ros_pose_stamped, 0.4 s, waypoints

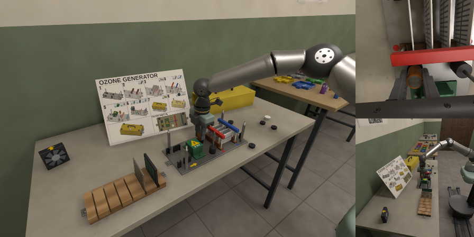R 637 273 42, 0 0 -100, -100 0 0, 24. Base. Camera 136 697 511, 74 -45 -51, -53 -85 -1
pose: {position: {x: 0.6366, y: 0.2732, z: 0.0422}, orientation: {x: 0.708, y: -0.706, z: -0.001, w: 0.001}}
gripper: {position: 0.0235}
base: {forward: 0.0000, left: 0.0000, turn_left: 0.000}

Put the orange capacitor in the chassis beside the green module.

pose: {position: {x: 0.6366, y: 0.2730, z: 0.0421}, orientation: {x: 0.710, y: -0.704, z: 0.000, w: -0.003}}
gripper: {position: 0.0355}
base: {forward: 0.0000, left: 0.0002, turn_left: 0.000}
